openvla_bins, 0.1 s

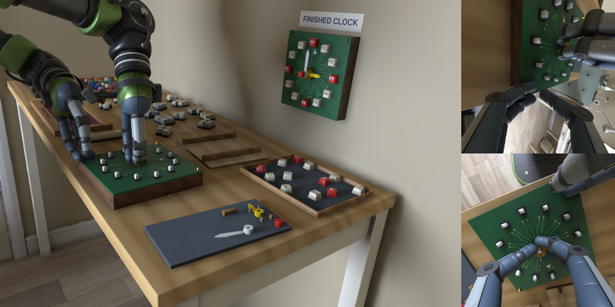R -174 4 668, -7 92 37, -36 -37 85, 4, tips 0 -10 139, 12 4 143, -12 19 146. L -271 -6 672, 41 89 -21, 51 -41 -76, 4, tips 0 11 145, 12 -10 146, -12 -10 146. Base. Camera 1129, 6 -93 -37

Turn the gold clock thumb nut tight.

128 128 128 125 169 144 0 128 128 128 128 128 128 128 128 128 128 128 128 128 128 128 27 128 128 128 128 128 128 128 128 128 128 128 128
